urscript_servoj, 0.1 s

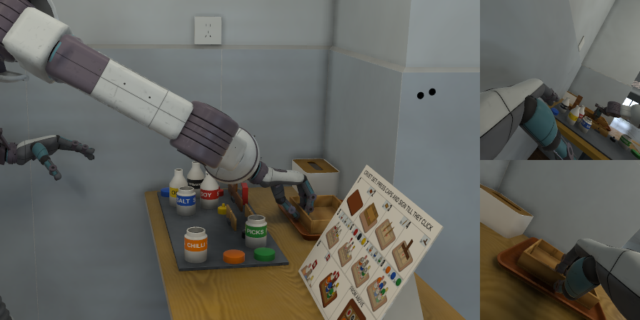R joints 64 52 -77 92 0 -66 99, 787 -408 36, 32 -21 -92, 79 -49 38, 2, tips 21 48 153, 34 70 155, 9 70 155. L joints -27 29 -4 134 80 -11 0, 373 115 140, 35 -85 -38, -92 -25 -29, 119, tips 21 14 152, 30 -130 154, 6 -130 154. Torso joints 530. Base. Camera -662 -1641 672, 68 69 -25, 72 -70 2
servoj([1.1227, 0.9120, -1.3516, 1.5980, -0.0016, -1.1592, 1.7206]) # right
rq_move(250) # right
set_thumb([0.021, 0.048, 0.153]) # right
set_index([0.034, 0.070, 0.155]) # right
set_middle([0.009, 0.070, 0.155]) # right
servoj([-0.4681, 0.5122, -0.0702, 2.3429, 1.3998, -0.1888, -0.0059]) # left
rq_move(0) # left
set_thumb([0.021, 0.014, 0.152]) # left
set_index([0.030, -0.130, 0.154]) # left
set_middle([0.006, -0.130, 0.154]) # left
set_torso([0.530])
set_base([0.000, 0.000, 0.0000])

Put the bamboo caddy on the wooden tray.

servoj([1.1242, 0.9148, -1.3494, 1.6045, -0.0022, -1.1643, 1.7183]) # right
rq_move(249) # right
set_thumb([0.021, 0.047, 0.152]) # right
set_index([0.034, 0.071, 0.155]) # right
set_middle([0.008, 0.071, 0.155]) # right
servoj([-0.4684, 0.5129, -0.0706, 2.3428, 1.4009, -0.1880, -0.0069]) # left
set_base([0.000, 0.000, -0.0001])
